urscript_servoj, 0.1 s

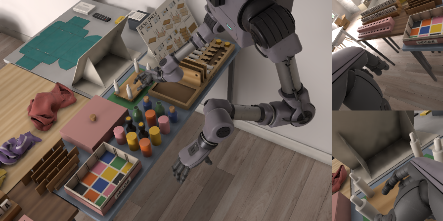R joints -20 13 80 109 33 0, 346 -408 91, 87 4 -49, -3 -99 -12, 20, tips 15 22 124, 23 71 125, 5 43 74, -11 40 66, -27 38 59. L joints -22 12 136 8 -80 0, 334 301 322, -6 7 -100, -99 13 7, 96, tips 15 12 123, 26 -105 124, 5 -106 125, -16 -106 122, -40 -102 103. Torso joints 726. Base. Camera 564 931 1377, -17 -65 -75, -93 35 -9
servoj([-0.3540, 0.2199, 1.3898, 1.8986, 0.5680, 0.0081]) # right
rq_move(201) # right
set_thumb([0.015, 0.022, 0.124]) # right
set_index([0.023, 0.071, 0.125]) # right
set_middle([0.005, 0.043, 0.074]) # right
set_ring([-0.011, 0.040, 0.066]) # right
set_little([-0.027, 0.038, 0.059]) # right
servoj([-0.3812, 0.2149, 2.3755, 0.1456, -1.4031, 0.0077]) # left
rq_move(0) # left
set_thumb([0.015, 0.012, 0.123]) # left
set_index([0.026, -0.105, 0.124]) # left
set_middle([0.005, -0.106, 0.125]) # left
set_ring([-0.016, -0.106, 0.122]) # left
set_little([-0.040, -0.102, 0.103]) # left
set_torso([0.726])
set_base([0.000, 0.000, 0.0000])

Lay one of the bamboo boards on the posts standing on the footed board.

servoj([-0.4318, 0.2700, 1.4466, 1.8253, 0.4676, 0.1633]) # right
rq_move(200) # right
set_index([0.022, 0.071, 0.125]) # right
servoj([-0.3803, 0.2153, 2.3752, 0.1447, -1.4030, 0.0076]) # left
set_base([0.000, 0.000, 0.0005])
